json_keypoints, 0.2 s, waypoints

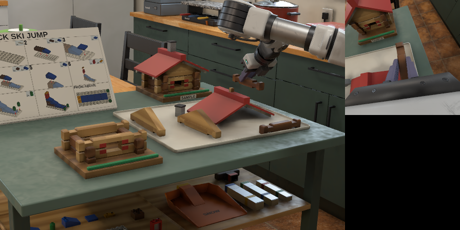R 799 -273 109, 67 -24 -70, -33 -94 0, 21. Base. Camera -302 1371 545, 63 -72 -28, -75 -66 2
{"arm": {"points": [718.3, -244.6, 194.0, 805.3, -253.9, 109.4, 791.9, -292.2, 109.5]}, "base": [0.0, 0.0, 0.000]}

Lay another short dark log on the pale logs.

{"arm": {"points": [720.0, -198.2, 223.0, 803.6, -217.3, 138.4, 797.0, -236.2, 138.5]}}
